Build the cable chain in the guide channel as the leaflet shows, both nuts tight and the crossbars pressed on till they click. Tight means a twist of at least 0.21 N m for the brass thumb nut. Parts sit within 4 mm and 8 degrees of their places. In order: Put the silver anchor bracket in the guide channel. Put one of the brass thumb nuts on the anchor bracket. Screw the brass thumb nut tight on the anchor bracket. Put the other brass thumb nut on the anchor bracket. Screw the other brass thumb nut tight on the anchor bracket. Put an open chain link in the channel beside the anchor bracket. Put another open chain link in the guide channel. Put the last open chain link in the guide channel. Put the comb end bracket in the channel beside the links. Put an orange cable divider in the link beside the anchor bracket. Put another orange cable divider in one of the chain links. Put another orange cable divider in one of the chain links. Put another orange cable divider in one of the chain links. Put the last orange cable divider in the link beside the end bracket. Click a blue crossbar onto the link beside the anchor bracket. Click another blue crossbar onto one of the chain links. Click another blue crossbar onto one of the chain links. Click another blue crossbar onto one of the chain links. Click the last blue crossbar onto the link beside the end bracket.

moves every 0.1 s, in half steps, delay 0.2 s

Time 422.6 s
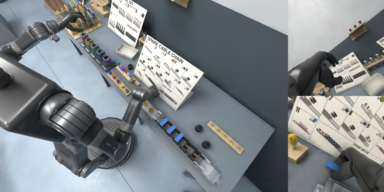C563 R503703356492599510576500565009t515528624i515561625m507544573r490541565l478539559e456680268 L404623432549571551451571449041t515481624i524425625m506426625r490460566l478461559e296639389

Ri503481493m500500497r500500497
Rm500500497l500500498
Rm500500497r500500497l500500498
hold
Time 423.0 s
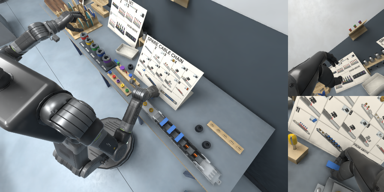C563 R503703356492599509576500565008t515529624i516561625m507544569r490541561l479540556e456680268 L404623432549571551451571449041t515481624i524425625m506426625r490460566l478461559e296639389

Rm500500497r500501497l500501498
R502492499
R500482500m500500497r499501498l500501498
R505466495500506500500
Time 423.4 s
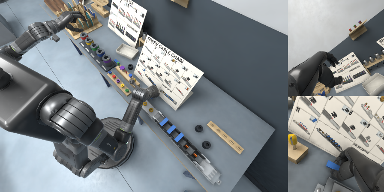C563 R503703356492599509576500565008t515530624i516561625m507544565r490541558l479540553e456680268 L404623432549571551451571449041t515481624i524425625m506426625r490460566l478461559e296639389

R512454482500520500500
R522450461502534499500m500501499r500501499l500501499e511496493
R536454434501548498500e506496476
R545462415501554496500e491498475
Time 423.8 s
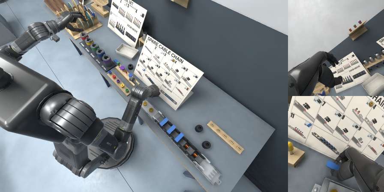C563 R505695352494599511584499554008t515530624i516561625m507544563r490542557l478541552e457680269 L404623432549571551451571449041t515481624i524425625m506426625r490460566l478461559e296639389

R549470408501554496500
R551474405499552496500
R550476403499552498500
R551478405499550498500e483502505
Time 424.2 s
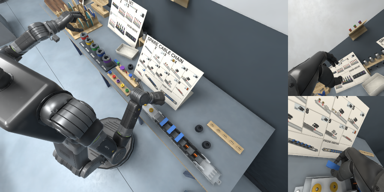C563 R515688334502599513598496518008t515530624i516561625m507545563r490542556l478542551e454679264 L404623432549571551451571449041t515481624i524425625m506426625r490460566l478461559e297639389

R553480405498550501500e490504509
R553484405498548501500
R553486405498546501500
R556488404499544502500
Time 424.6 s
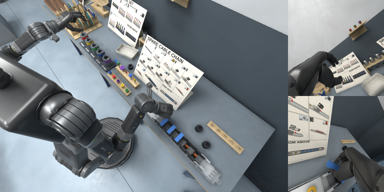C563 R526683314506599512598496483008t515530624i516561625m507545563r490542556l478542551e452680265 L404623432549571551451571449041t515481624i524425625m506426625r490460566l478461559e296639389

R557490406499542502500
R556496404501542502500
R557500406501540502500e531492492
R559506407501540502500
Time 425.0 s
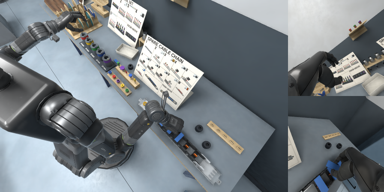C563 R537682294508599510589498454008t515530624i516561625m507545563r490542556l478542551e457679265 L404623432549571551451571449041t515481624i524425625m506426625r490460566l478461559e296639389

R559514407501540502500
R550524424501536502500
R532532452501528502500
R516532477498518501500
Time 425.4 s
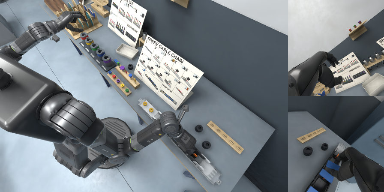C563 R549685275509599509572500431008t515530624i516561625m507545563r490542556l478542551e463678265 L404623432549571551451571449041t515481624i524425625m506426625r490460566l478461559e296639389

R506526492498510499500
R500514500
R499506502
Rt504520494r500501499
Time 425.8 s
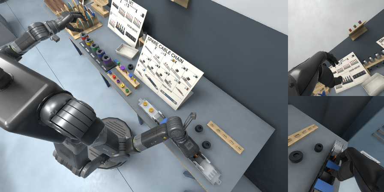C563 R551690271509599508566500425008t515530624i516561625m507545563r490542556l478542551e463678266 L404623432549571551451571449041t515481624i524425625m506426625r490460566l478461559e296639389

hold
hold
hold
hold
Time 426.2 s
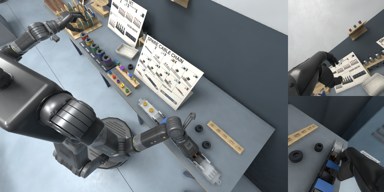C563 R551690271510599508566500425008t517530624i516561625m507545563r490543556l478542551e462678266 L404623432549571551451571449041t515481624i524425625m506426625r490460566l478461559e296639389

hold
R501498502
Rt501520494
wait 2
R501500502501498502500
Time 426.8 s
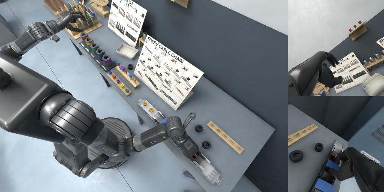C563 R551690272510599508566500425008t517530624i516561625m507545563r490543556l478542551e462678266 L404623432549571551451571449041t515481624i524425625m506426625r490460566l478461559e296639389

R501502502499496502500
R501506502496494501500
R500510500
R500512500
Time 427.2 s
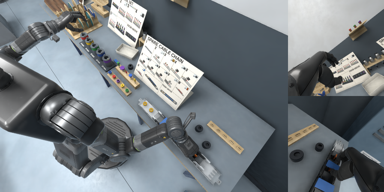C563 R551691272508599508567500426008t517530624i516561626m507545563r490543556l478542551e462678266 L404623432549571551451571449041t515481624i524425625m506426625r490460566l478461559e296639389

R500510500
R501510502
R501506502500498500500
hold
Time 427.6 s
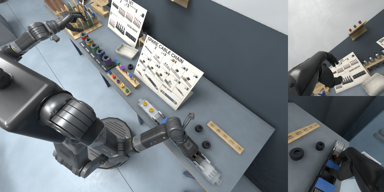C563 R551693272508599507568499427008t517530624i516561626m507545563r490543556l478542551e461678265 L404623432549571551451571449041t515481624i524425625m506426625r490460566l478461559e296639389

Rt500520493
hold
hold
R500502500
